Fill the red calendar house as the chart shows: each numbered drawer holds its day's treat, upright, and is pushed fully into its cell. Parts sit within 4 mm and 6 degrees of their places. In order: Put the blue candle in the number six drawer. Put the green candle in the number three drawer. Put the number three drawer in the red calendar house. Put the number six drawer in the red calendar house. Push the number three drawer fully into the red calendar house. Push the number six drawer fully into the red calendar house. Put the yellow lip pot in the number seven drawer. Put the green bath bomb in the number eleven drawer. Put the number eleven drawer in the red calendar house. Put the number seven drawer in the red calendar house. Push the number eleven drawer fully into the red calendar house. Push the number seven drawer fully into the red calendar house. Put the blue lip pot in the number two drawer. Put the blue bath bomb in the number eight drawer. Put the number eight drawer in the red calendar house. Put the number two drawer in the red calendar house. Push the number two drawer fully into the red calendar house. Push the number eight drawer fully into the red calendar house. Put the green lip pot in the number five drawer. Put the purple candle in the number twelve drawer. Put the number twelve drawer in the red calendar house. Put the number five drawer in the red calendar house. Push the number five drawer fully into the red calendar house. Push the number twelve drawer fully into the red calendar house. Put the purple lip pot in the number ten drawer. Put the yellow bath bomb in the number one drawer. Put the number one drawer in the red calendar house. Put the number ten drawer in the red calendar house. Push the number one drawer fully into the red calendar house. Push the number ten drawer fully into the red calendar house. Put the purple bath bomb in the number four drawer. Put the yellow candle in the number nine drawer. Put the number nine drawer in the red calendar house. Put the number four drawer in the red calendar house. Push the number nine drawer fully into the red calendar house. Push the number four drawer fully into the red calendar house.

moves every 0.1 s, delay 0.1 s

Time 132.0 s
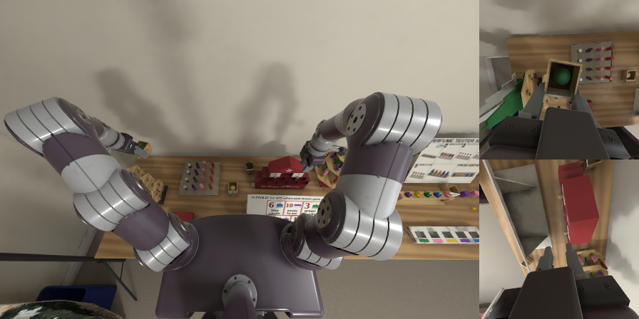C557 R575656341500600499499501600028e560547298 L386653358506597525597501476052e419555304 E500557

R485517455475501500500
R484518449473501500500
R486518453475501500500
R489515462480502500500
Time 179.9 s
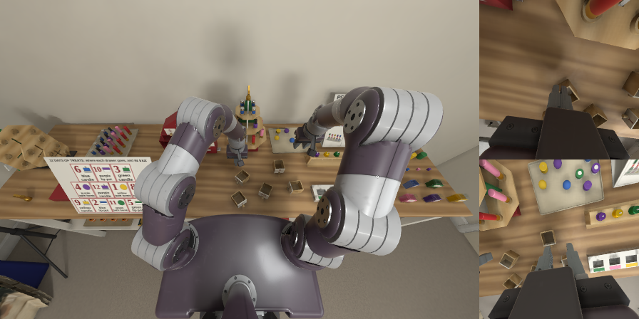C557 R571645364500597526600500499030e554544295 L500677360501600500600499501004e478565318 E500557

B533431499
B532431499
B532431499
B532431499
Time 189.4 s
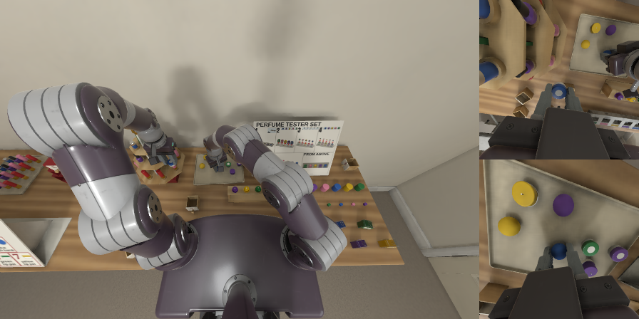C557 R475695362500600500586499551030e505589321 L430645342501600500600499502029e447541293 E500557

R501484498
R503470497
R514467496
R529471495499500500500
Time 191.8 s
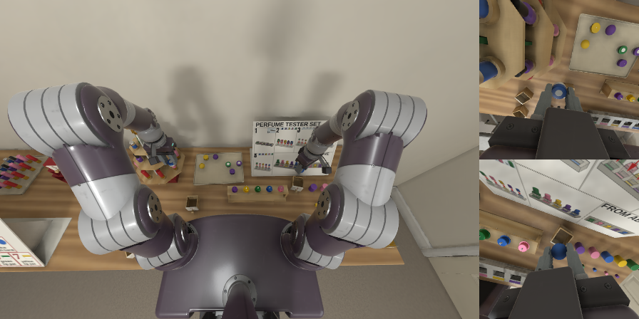C557 R575663343499600500586501551030e562549303 L429645342500600500600500502029e446541293 E500557

R501499499
hold
B500499500
B502491501
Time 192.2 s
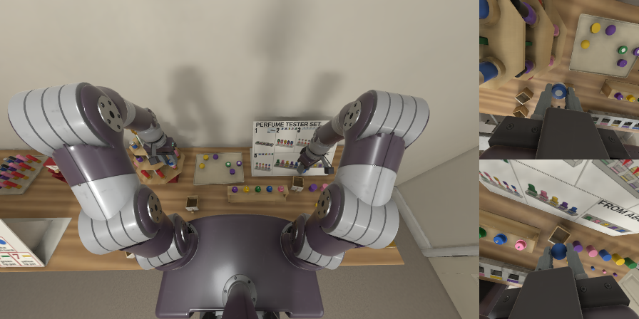C557 R576663342500600500586500552030e563549302 L430645342500600500600500502029e446541293 E500557

B506478502
B510463502
B513452503
B515446503
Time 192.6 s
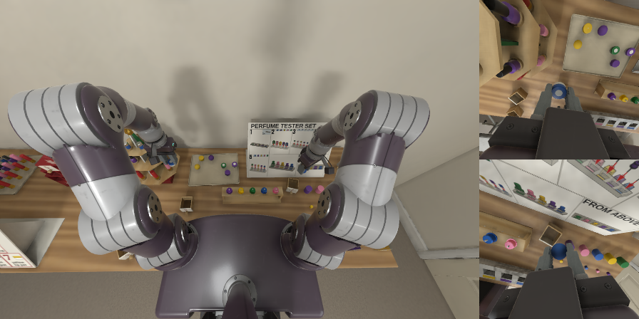C557 R578662343501600500586499551030e562549302 L431645343501600500600499502029e446541293 E500557

B514447503
L497500499500500500500 B512453503
B509465503
B506480502
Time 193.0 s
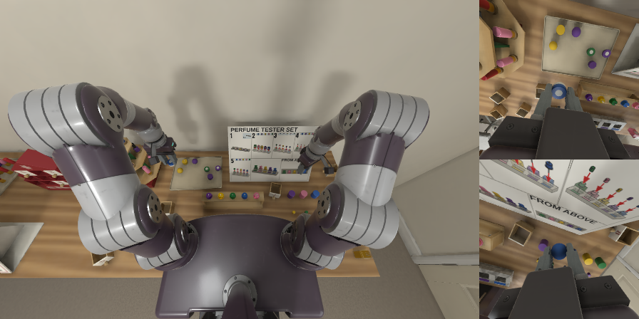C557 R575663342500600500586500551030e559549301 L429644342500600500600500502029e443541292 E500557

hold
hold
hold
hold
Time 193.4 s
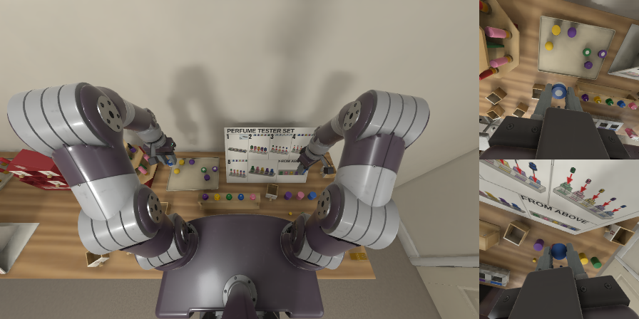C557 R576663342500600500586500552030e563549302 L429645342500600500600500502029e446541293 E500557

hold
hold
hold
hold
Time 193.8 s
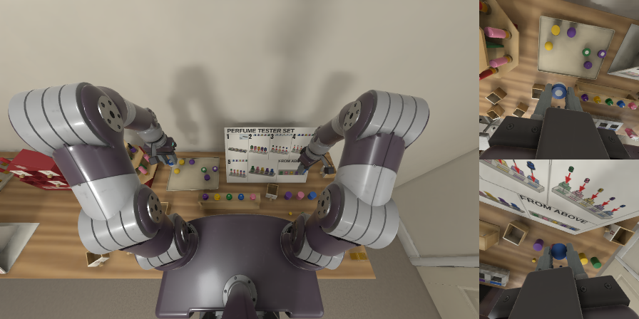C557 R576663342500600500586500551030e562549302 L429644342500600500600500502029e446541293 E500557

R513503503500504501500
R528507508500507501500
R541510512499510502500
R547512514500512502500
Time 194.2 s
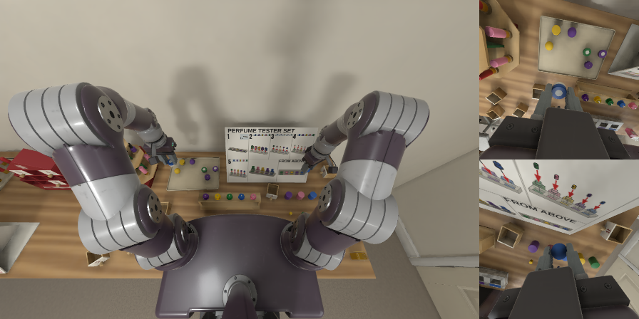C557 R584665345498600499589502546030e566552305 L430645342500600500600500502029e446541293 E500557

R549513515500513502500
R549512515500513501500
R549512515500513501500
R549512515500513501500
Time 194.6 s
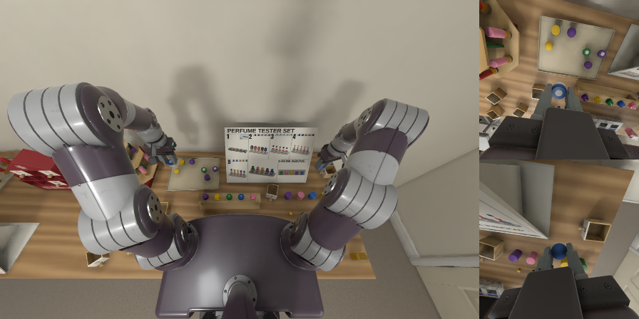C557 R603671351494600499596506529030e579560311 L429644342500600500600500502029e446541293 E500557

R549514514499513502500
R546516514500513502500
R534522510500512501500
R521525506500510500500
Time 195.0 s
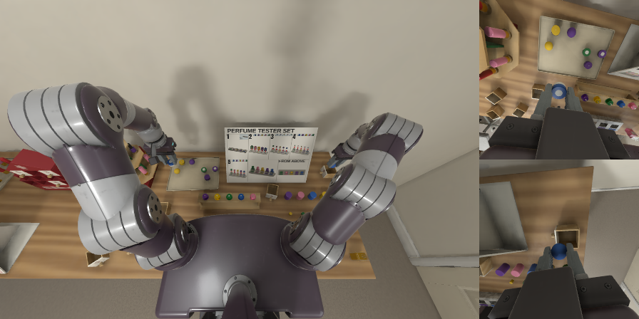C557 R623677357490599499599510510030e592574316 L429644342500600500600500502029e446541293 E500557

R508517502501506500500
R502505501
hold
hold
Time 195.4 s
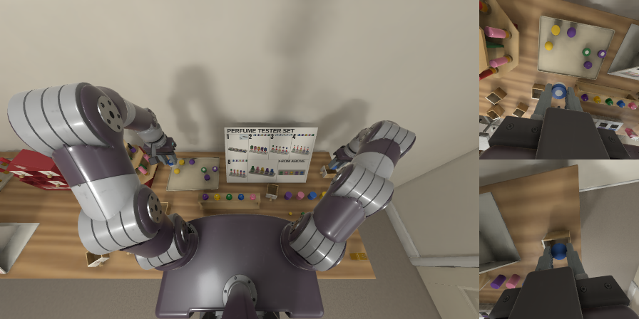C557 R626684358489599500599511503030e596582318 L429644342500600500600500502029e446541293 E500557

hold
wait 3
R498498499
hold
hold
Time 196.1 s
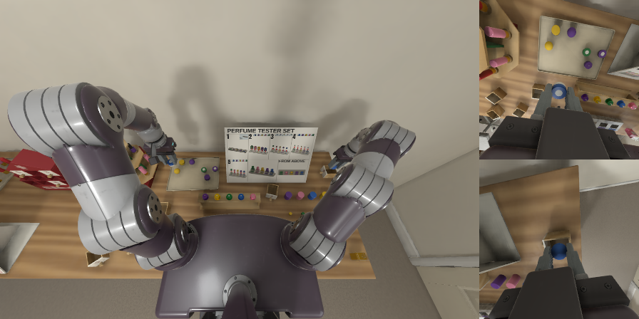C557 R626683358489599500599511503030e596581318 L429644342500600500600500502029e446541293 E500557

hold
R496503496499501500500
R492506494
R493509495500501500500
R496510497
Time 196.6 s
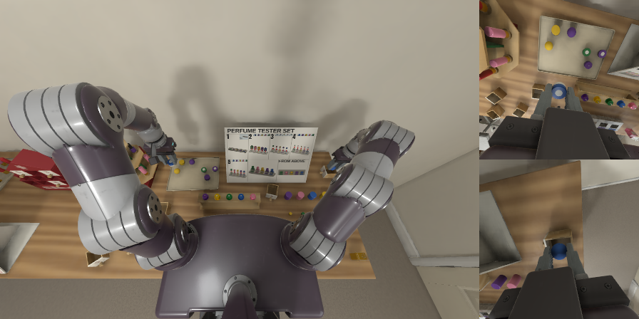C557 R624685357489599499599511502030e596581318 L429644342500600500600500502029e446541293 E500557

R499508498
hold
R502499499
R503498499
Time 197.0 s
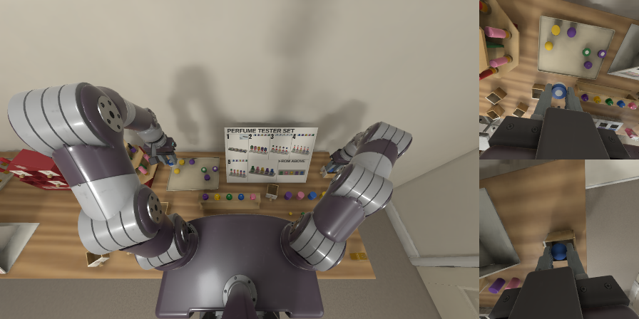C557 R624688356489599500599511502030e596583318 L429644342500600500600500502029e446541293 E500557

hold
R500499500500500499500
R500501500
R499503499500500498500
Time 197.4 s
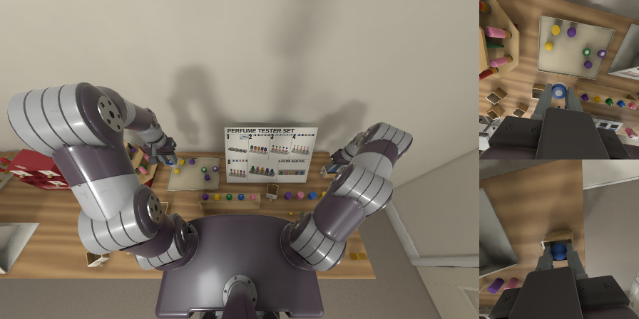C557 R625688357490599500599510502030e596583318 L429644342500600500600500502029e446541293 E500557

R499504499500500497500
R499503499
hold
R500500499500500499500
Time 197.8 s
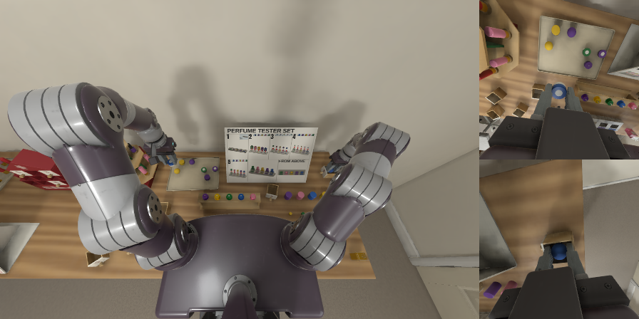C557 R625690357493600499600507502030e596584319 L429644342500600500600500502029e446541293 E500557

hold
R499499499
R499500499
R499503499501500496500
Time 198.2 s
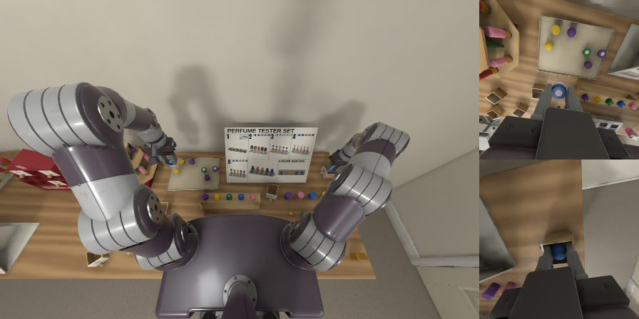C557 R625690357493600499600507502030e596584319 L429644342500600500600500502029e446541293 E500557

R498506499501500493500
R498504499
hold
hold
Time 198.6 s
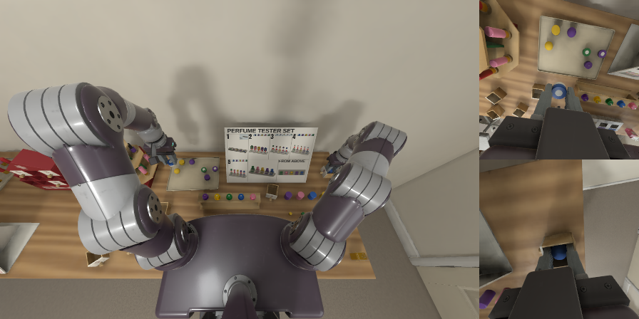C557 R625692357499600500600501502030e594584319 L429644342500600500600500502029e446541293 E500557

R500499499500500500514
R499499499500500499511
R499500499
R499499499
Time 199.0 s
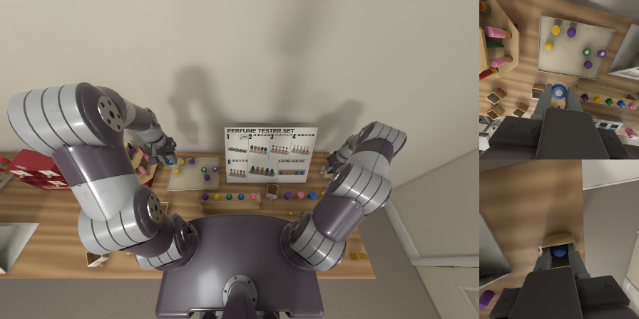C557 R625692357500600500600500502035e594584319 L429644342500600500600500502029e446541293 E500557

hold
hold
R500497500500499500500
R500489499500493500500
R499481499500486500500
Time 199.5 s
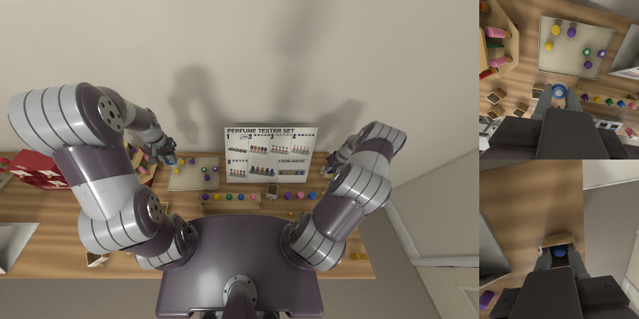C557 R624692357500600500600500502034e594583319 L429644342500600500600500502029e446541293 E500557

R499478499500477500500
R499481499500470500500
R501488500500467500500
R502495501500467500500
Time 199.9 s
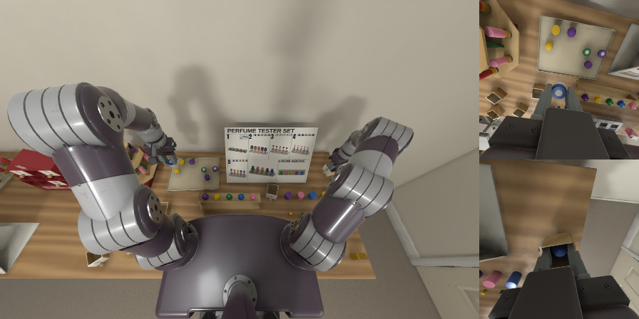C557 R625685357500600500595500533034e593578318 L429644342500600500600500502029e446541293 E500557

R502498501500467500500
R502498501500467500500
R502498501500467500500
R501499501500467500500
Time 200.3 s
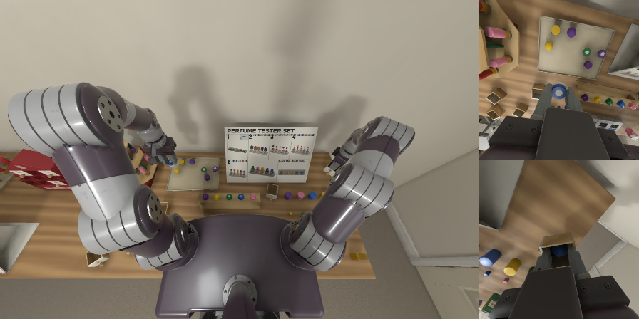C557 R625684357500600500568500573034e593578318 L429644342500600500600500502029e446541293 E500557

R501501500500467500500
R501505500500467500500
R501512500500469500500
R500518500501472500500
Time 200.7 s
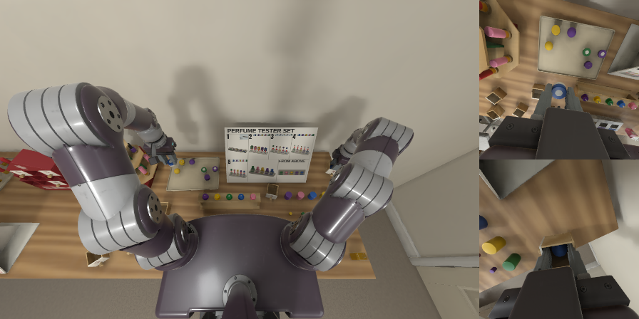C557 R626685358500600500527500596034e593580318 L429644342500600500600500502029e446541293 E500557

R499518499501482500500
R500513499
R500506499500499499500
R499501499500500499494
